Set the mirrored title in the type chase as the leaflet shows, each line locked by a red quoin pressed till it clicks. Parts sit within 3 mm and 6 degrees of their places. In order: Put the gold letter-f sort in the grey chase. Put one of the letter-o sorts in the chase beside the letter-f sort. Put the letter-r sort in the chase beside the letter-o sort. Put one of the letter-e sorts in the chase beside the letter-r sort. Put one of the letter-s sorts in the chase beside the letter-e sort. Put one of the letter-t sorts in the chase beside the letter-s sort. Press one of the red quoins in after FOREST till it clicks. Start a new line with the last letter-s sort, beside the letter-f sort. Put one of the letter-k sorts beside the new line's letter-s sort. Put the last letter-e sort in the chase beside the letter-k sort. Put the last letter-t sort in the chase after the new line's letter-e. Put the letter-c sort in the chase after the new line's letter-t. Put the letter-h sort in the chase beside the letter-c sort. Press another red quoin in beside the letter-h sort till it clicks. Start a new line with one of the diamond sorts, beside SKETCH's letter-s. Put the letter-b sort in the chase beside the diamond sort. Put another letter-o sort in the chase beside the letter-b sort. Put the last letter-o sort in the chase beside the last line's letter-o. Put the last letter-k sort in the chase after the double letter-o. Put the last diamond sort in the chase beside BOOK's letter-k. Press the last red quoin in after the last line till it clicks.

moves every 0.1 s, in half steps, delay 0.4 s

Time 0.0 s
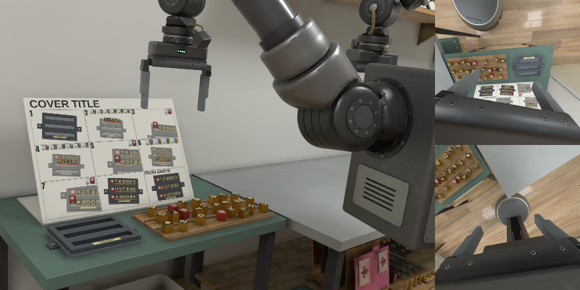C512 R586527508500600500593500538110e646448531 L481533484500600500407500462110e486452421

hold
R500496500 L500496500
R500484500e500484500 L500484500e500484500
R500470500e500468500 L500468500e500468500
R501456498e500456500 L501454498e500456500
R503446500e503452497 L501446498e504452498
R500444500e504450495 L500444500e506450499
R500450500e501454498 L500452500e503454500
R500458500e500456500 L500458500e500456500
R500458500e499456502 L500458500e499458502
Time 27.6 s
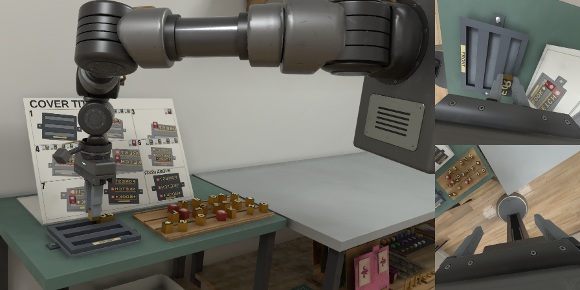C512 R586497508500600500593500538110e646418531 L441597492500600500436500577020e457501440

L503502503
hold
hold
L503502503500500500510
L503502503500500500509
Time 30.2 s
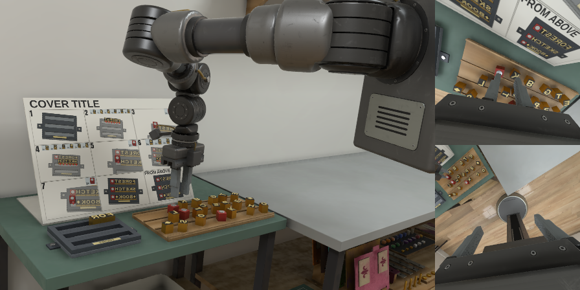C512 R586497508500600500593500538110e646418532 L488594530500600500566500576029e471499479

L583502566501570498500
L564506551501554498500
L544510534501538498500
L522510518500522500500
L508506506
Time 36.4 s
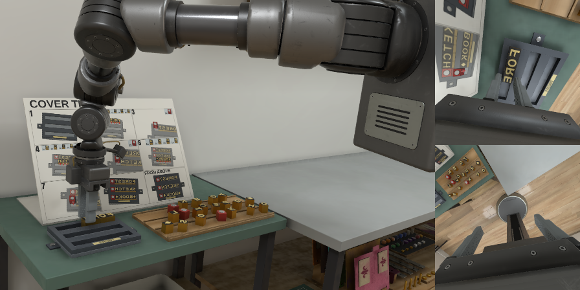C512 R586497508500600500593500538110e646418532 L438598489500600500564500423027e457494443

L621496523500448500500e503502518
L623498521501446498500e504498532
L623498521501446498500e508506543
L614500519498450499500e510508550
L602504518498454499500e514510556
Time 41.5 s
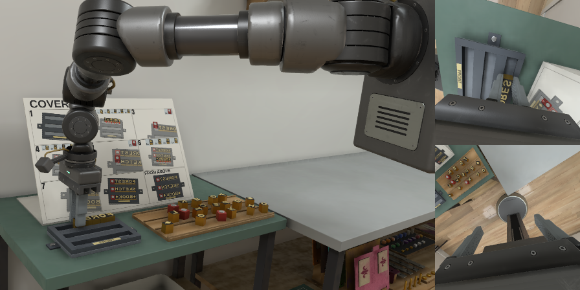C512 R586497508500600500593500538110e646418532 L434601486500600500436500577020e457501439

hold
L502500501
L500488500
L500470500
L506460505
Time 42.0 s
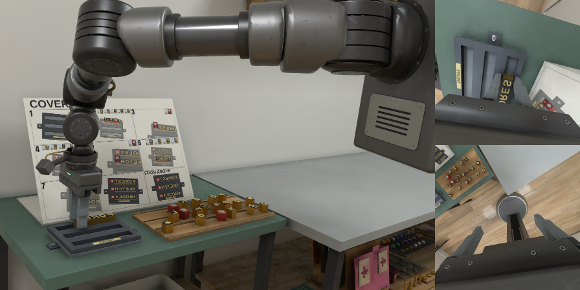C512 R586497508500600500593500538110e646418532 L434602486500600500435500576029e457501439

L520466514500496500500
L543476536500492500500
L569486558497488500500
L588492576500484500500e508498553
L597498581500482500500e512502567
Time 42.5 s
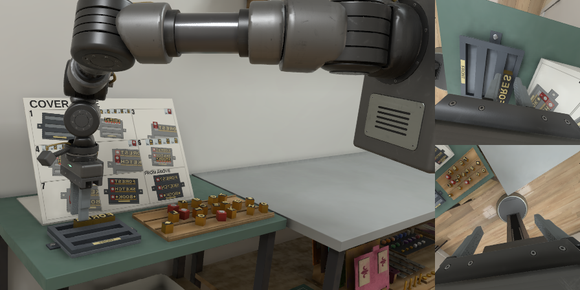C512 R586497508500600500593500538110e646418532 L435596487500600501435500576029e457499437

L597498578500482500500e516504568
L597500578498484499500
L595500577500484500500
L597500581500484500500
L594500578500484500500
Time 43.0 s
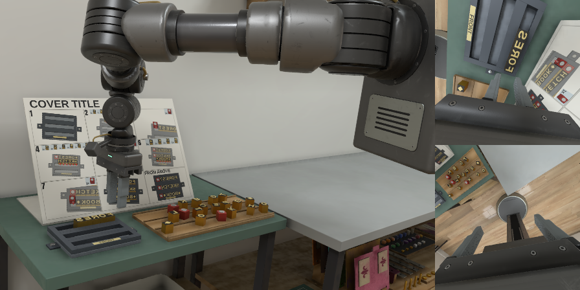C512 R586497508500600500593500538110e646418531 L454594503500600500426500568029e458498447

L595500579501484498500
L595500579501482498500e548504587
L595500579500482500500e557490591
L595498579500482500500e564490592
L595498577500484500500e569500589
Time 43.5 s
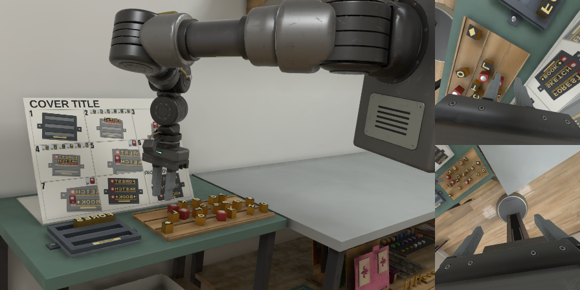C512 R586497508500600500593500538110e646418532 L478594523500600500417500556029e465501467

L589500574500484500500
L580502567500486500500
L563506552500488500500
L544510534
L524510518501496498500
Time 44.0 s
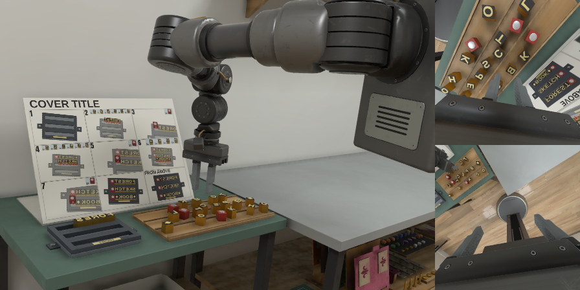C512 R586497508500600500593500538110e646418532 L502594543500600500410500543029e479501489

L509506508
hold
hold
hold
L500516497
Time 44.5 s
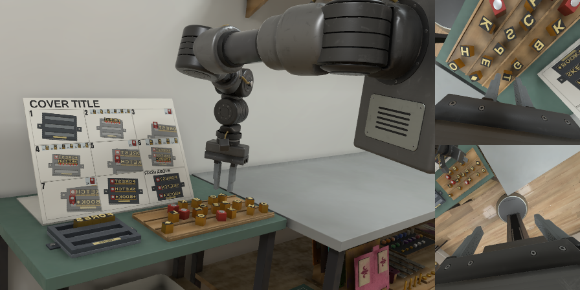C512 R586497508500600500593500538110e646418531 L514596553500600500407500536029e493504501

L500530497
L498532496
L500520500500502500471
L500510500
hold
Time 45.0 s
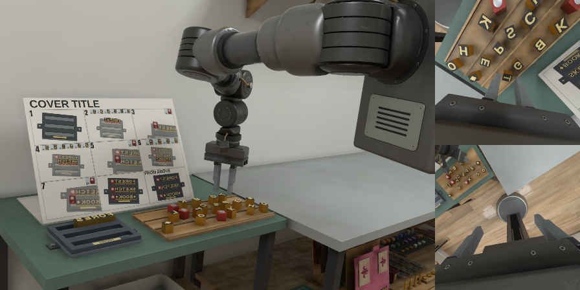C512 R586497508500600500593500538110e646418531 L514598553500600500407500536029e493505501

hold
L501498498
L501488498
L500474500
L499462502
L498458499e493462502
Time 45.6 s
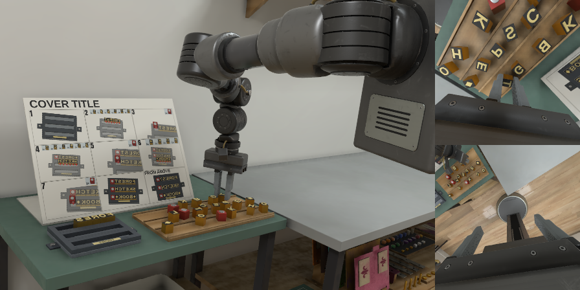C512 R586497508500600500593500538110e646418531 L514601553500600500407500537020e494508501

L487464487500502500500e481456492
L469472474500504500500e467464477
L440484450500510500500e443478453
L413490430500514500500e427482434
L400496417500516500500
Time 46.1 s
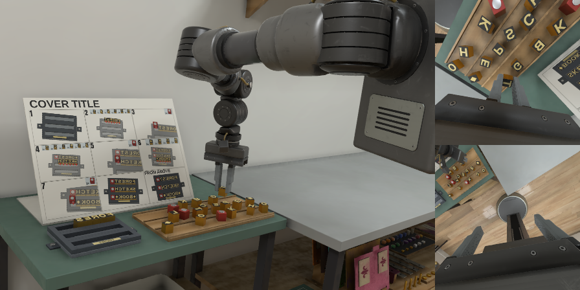C512 R586497508500600500593500538110e646418532 L514595553500600500407500537020e492504501

L399498416500516500500
L402498418500518500500
L402498418500518500500
L402500418500516500500
L400500417499516502500e458484410
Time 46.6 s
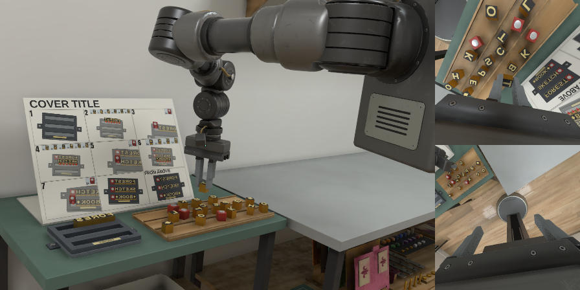C512 R586497508500600500593500538110e646418532 L498591539500600500411500545020e478497488

L400500417499516502500
L402498418500516500500
L402500418500516500500
L402498418499518502500
L402498418499518502500
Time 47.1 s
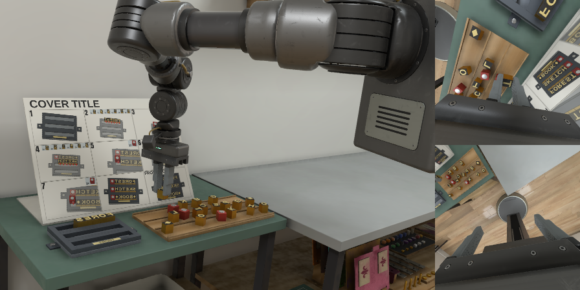C512 R586497508500600500593500538110e646418532 L473591519500600500418500558020e464495465

L403500419500516500500
L411504426500514500500
L424506434499512502500
L445512454499510502500
L465520471
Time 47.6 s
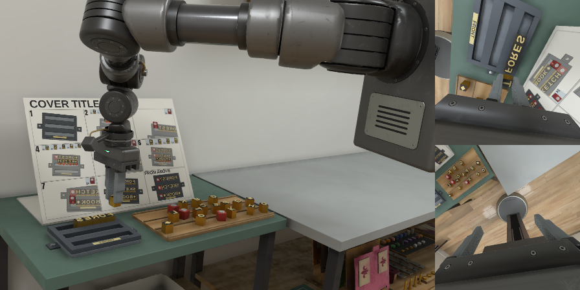C512 R586497508500600500593500538110e646418532 L448591498500600500428500570020e457493445

L486528488500504500500
L495530496
L502528501
L502524501
L503520503
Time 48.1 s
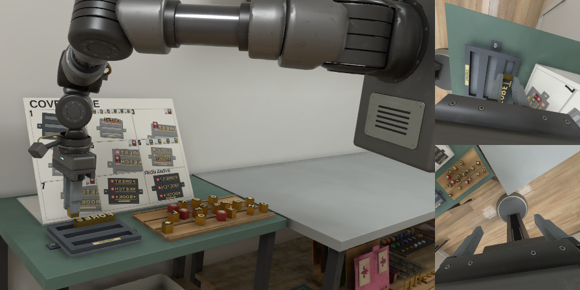C512 R586497508500600500593500538110e646418532 L431594483500600500435500576020e456495437

L506514505
L505508504
L503502503
hold
hold
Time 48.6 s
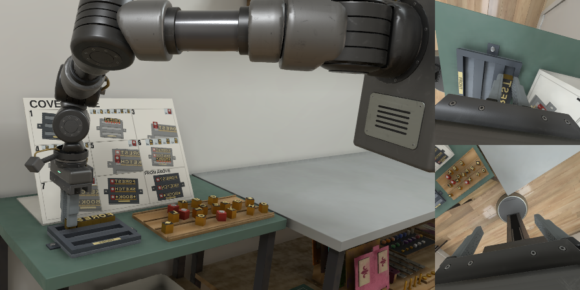C512 R586497508500600500593500538110e646418532 L430601483500600500436500577020e457498439

L502502501501500498510
L502502501500500500507
hold
L502502501500500500500
L500496500
L501480498
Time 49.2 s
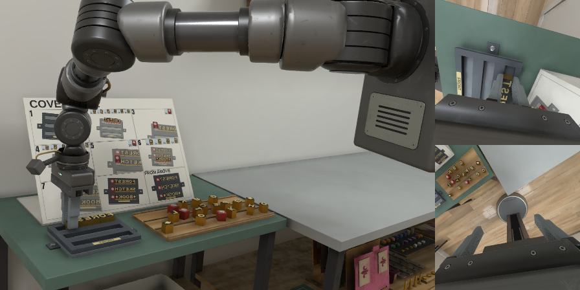C512 R586497508500600500593500538110e646418532 L431602483500600500436500577020e457499439

L503462500
L516460508500498500500
L533470520500494500500
L565484538500488500500e500488513
L591490553500484500500
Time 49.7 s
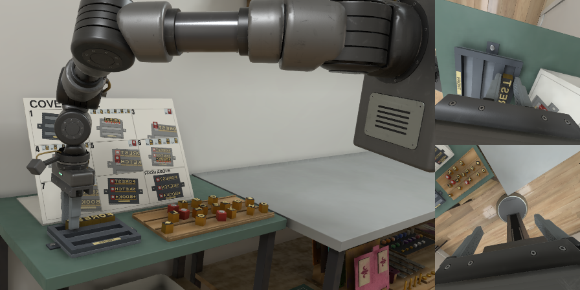C512 R586497508500600500593500538110e646418532 L431601484500600500436500577027e457498438

L609494562500482500500
L611496564498482499500
L609500562498482499500
L611502564501482498500e515504570
L609500562501482498500
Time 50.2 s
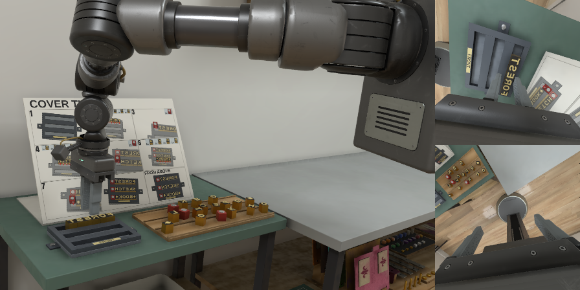C512 R586497508500600500593500538110e646418532 L440594489500600500431499573027e456495439

L608498561500482500500
L599502556498482499500
L584504549500486500500
L561508536501490498500
L539512519501494498500
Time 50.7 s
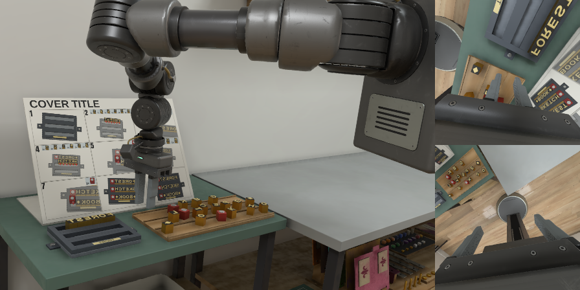C512 R586497508500600500593500538110e646418532 L470594506500600500420500560027e460496454

L516510508
L506504502
hold
hold
hold
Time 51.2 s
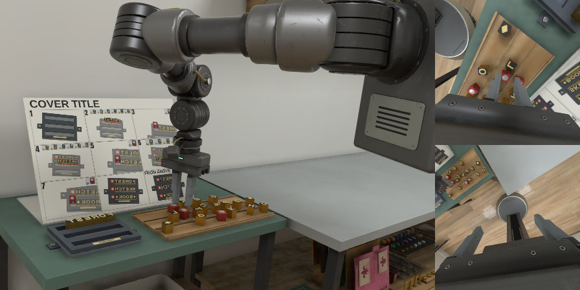C512 R586497509500600500593500538110e646418532 L489595517500600500414500550027e465499468

L501516498
L500530497
L500532497
L500520500
L500510500
hold
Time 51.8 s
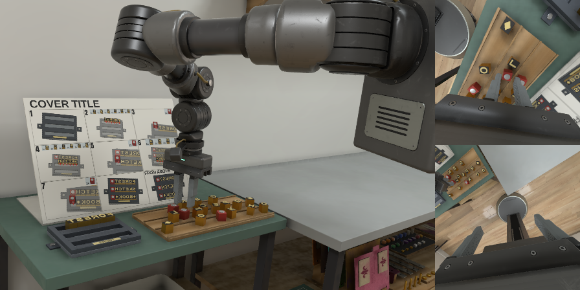C512 R586497508500600500593500538110e646418532 L490597518500600500414500550027e466500469

hold
L500500500500500500473
hold
hold
hold
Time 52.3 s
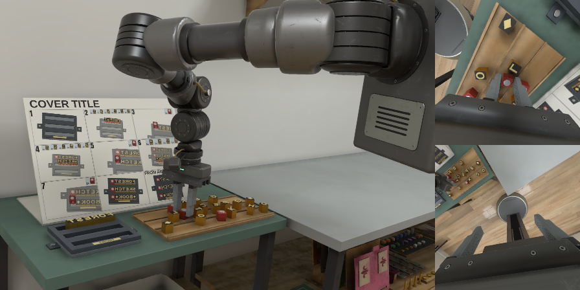C512 R586497508500600500593500538110e646418532 L489602517500600500414500550027e466503469

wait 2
L503496500
L503486500e499486502
L500474500
L499462502
L498460499
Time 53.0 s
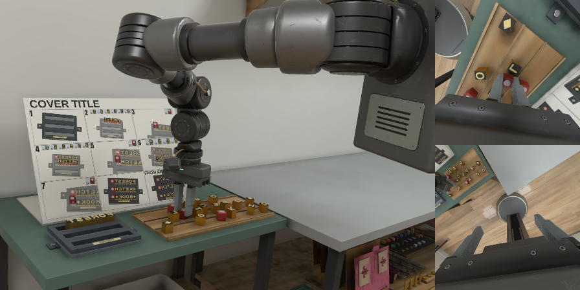C512 R586497508500600500593500538110e646418532 L489602517500600500414500550020e466503469

L486464491500502500500
L468474482500506500500
L441482464500510500500
L417490449500512500500
L402496442500514500500e473484426
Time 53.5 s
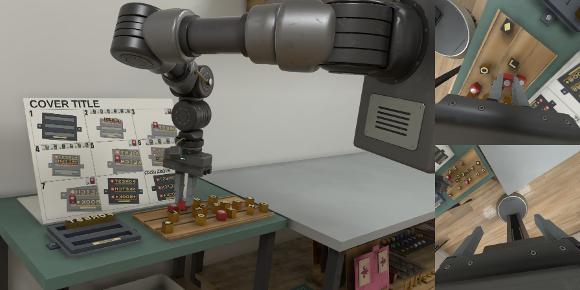C512 R586497508500600500593500538110e646418532 L489595517500600500414500550020e465499469

L400498442499516502500
L402498442499516502500
L402500442499514502500
L402500442500514500500
L402500442500516500500
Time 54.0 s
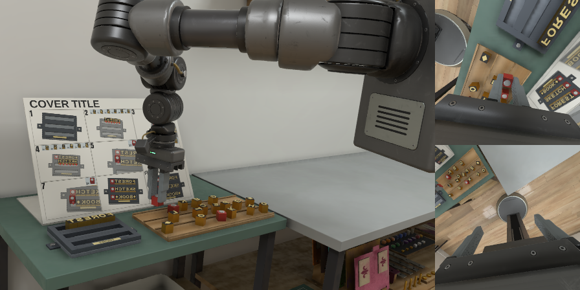C512 R586497508500600500593500538110e646418532 L474591508500600500418500558020e460495455

L401500441500516500500
L404500443500514503500
L413502448500514503500
L425506456502512501500
L446512468500508500500
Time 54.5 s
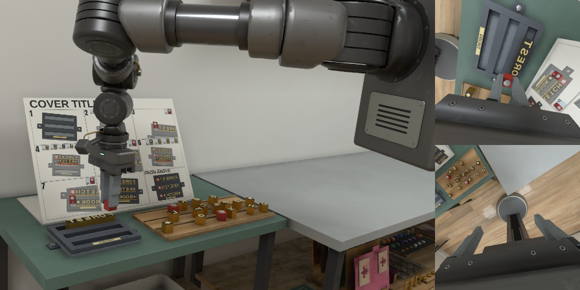C512 R586497508500600500593500538110e645418532 L447591492501600500428501569020e457494440

L465520479499504502500
L485522493
L496522499500502500500e502502510
L503520503
L505516504
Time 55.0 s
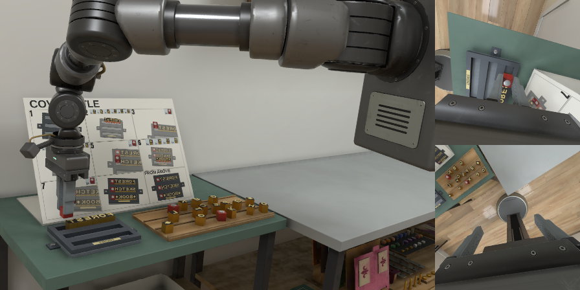C512 R586497508500600500593500538110e645418532 L428593481501600500435500576020e456495434

L504518501
L502522501
L502522501
L502522501
L502518501
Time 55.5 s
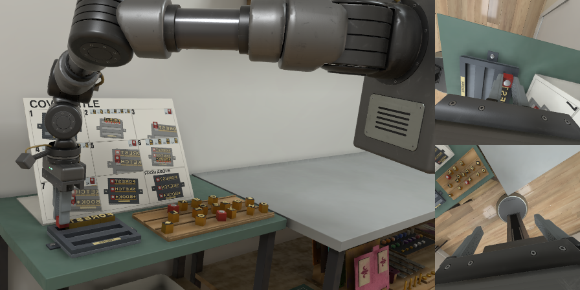C512 R586497508500600500593500538110e646418531 L427598480500600500436500577020e456497437

L503520503500500500500
hold
hold
hold
hold
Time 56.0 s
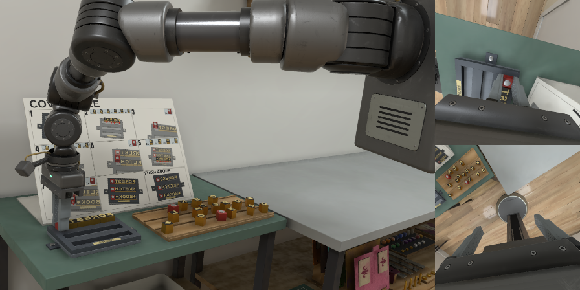C512 R586497508500600500593500538110e646418532 L427602480500600500436500576020e457499438

hold
L503512503
L503502503
L503498503
L503496503
hold
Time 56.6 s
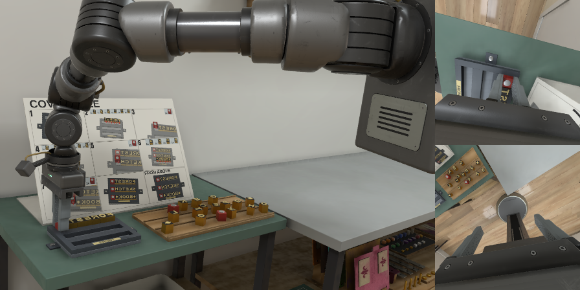C512 R586497508500600500593500538110e646418532 L427602480499600500435500576020e457499438

L503498503
hold
hold
L503498503500500500510
L503498503500500500509
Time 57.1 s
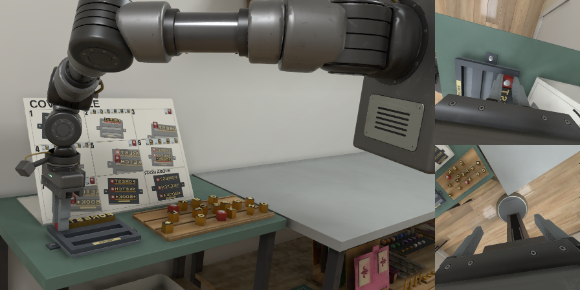C512 R586497508500600500593500538110e646418531 L427602480500600500436500576020e457499437

hold
hold
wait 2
L498490499
L498474499
L509464505500502500500
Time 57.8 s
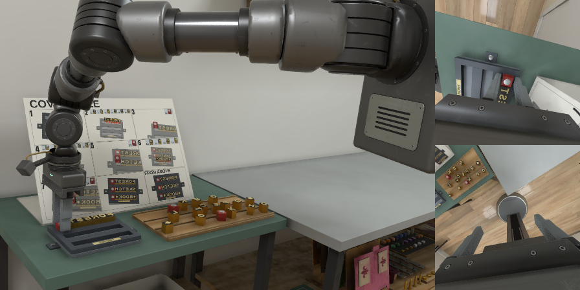C512 R586497508500600500593500538110e646418532 L427602481500600500436500576029e457499438

L525466513500504500500
L553476531500508500500
L581486552500512500500
L606494567500516500500
L613498571498518499500e507492550
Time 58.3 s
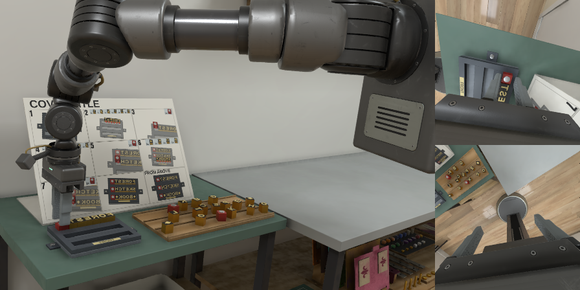C512 R586497508500600500593500538110e646418532 L427598480500600500436500576029e456496436

L614498569498518499500
L613498571501518498500
L614500569501518498500
L613500571500518500500
L611500569498518499500
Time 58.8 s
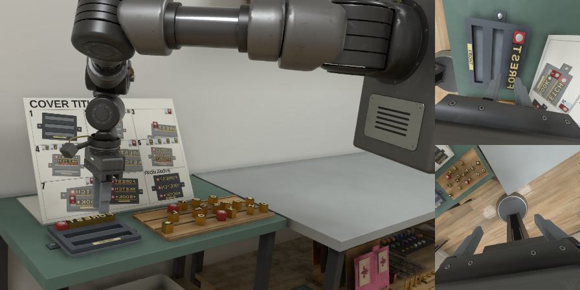C512 R586497508500600500593500538110e646418532 L448594493499600500445500583029e457495441

L611500569498518499500e535502589
L613500571501518498500e543498595
L613498571500518500500e550502593
L607500565500518500500e554508589
L598506558500516500500e556512583
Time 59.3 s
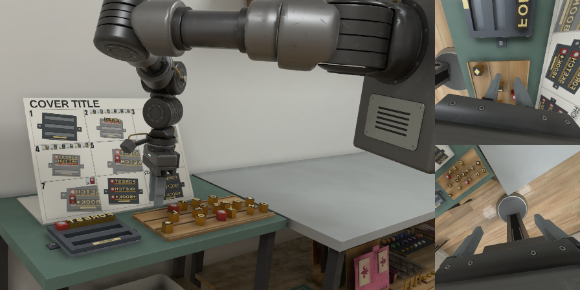C512 R586497508500600500593500538110e646418531 L476594511499600500458500591029e462496460

L575506547500512500500
L550508531501508498500
L528510516
L511506506
L502502501500500500500
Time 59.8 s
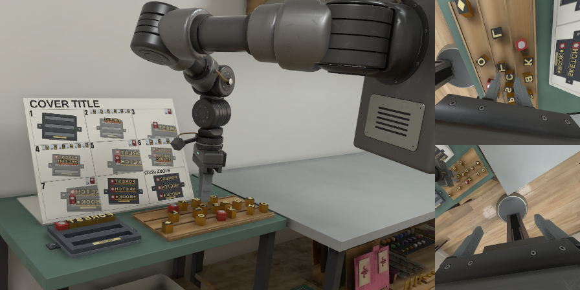C512 R586497508500600500593500538110e646418531 L503594528500600500473500596029e474497483

hold
hold
L500516500
L498530499500502500500
L500532497
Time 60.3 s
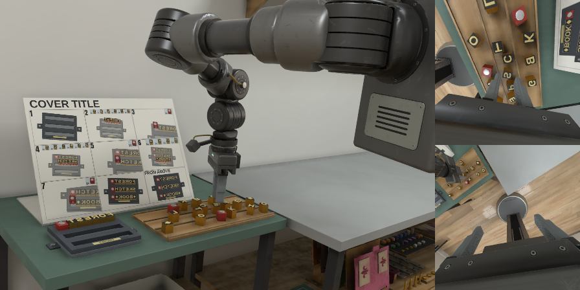C512 R586497508500600500593500538110e646418532 L510596532500600500476500597029e479499489

L500520500500500500471
L500510500
L500504500
hold
hold
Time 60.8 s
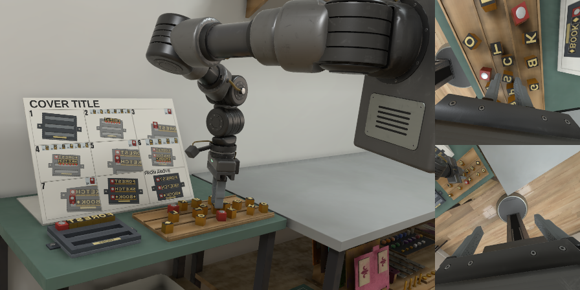C512 R586497508500600500593500538110e646418532 L510600532500600500477500597029e479501489

hold
L501498498
L501488498
L500474500
L500462500
L498458499500504500500
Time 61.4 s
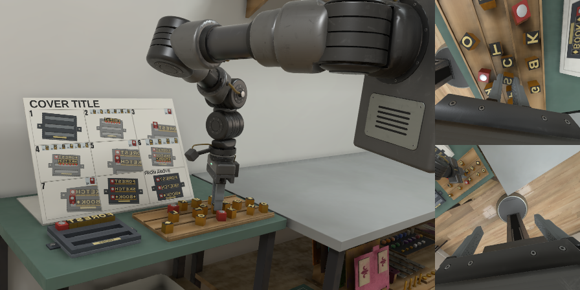C512 R586497508500600500593500538110e646418532 L510602532500600500477500597020e480502489

L491464492500516500500
L477472484500532500500
L456484466500560500500e470470464
L436490452500586500500
L425496443500600500500
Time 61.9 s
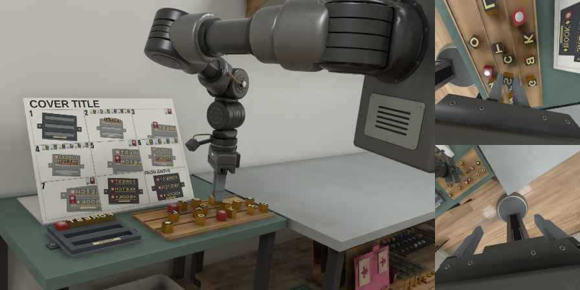C512 R586497508500600500593500538110e646418532 L510594532500600500479500598020e478499488

L424498442500604500500
L424498442500604500500
L425500440500604500500e467478433
L425498443500604500500e466488428
L425498443500604500500e469500425
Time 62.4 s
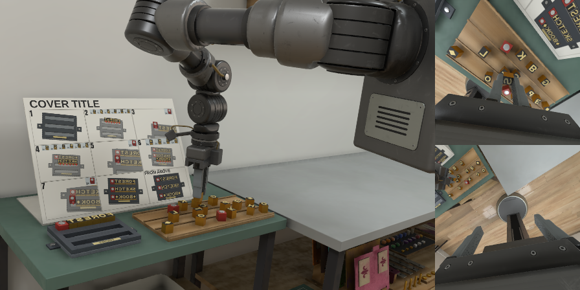C512 R586497508500600500593500538110e646418532 L496591522500600500541500591020e470492478

L424500442500604500500e473502426
L424500442500604500500e476506425
L424500442500606500500
L427500444500604500500
Re501500498 L433502449499594502500e489508441
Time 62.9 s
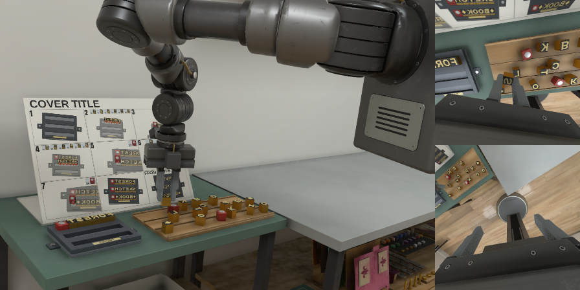C512 R586497508500600500593500538110e646418532 L477591507500600500597500524020e462489460

L443506455500582503500e490508450
L460514467500560500500
L473520480500538500500
L488526493500518500500
L497530497
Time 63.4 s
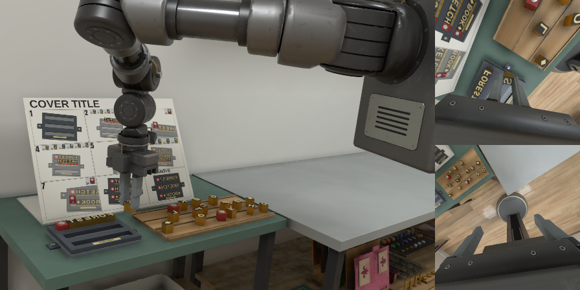C512 R586497508500600500593500538110e646418532 L459591493500600500581500441020e457490443

L502528501
L503524500
L503520503
L505516504
L505508504
